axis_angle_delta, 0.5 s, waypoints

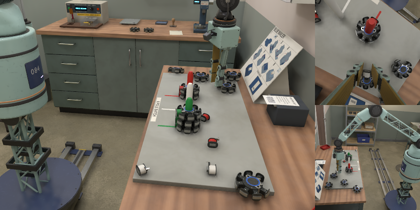R 929 71 930, 0 9 -100, -40 91 9, 30. Base. Camera 806 -1071 1384, -10 88 -46, 99 12 1

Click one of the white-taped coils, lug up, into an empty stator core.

position: -0.3 0.9 -0.8; rotation: 0.97 0.21 0.11 0.9; gripper: 0.0
base: 0.0 0.0 0.0
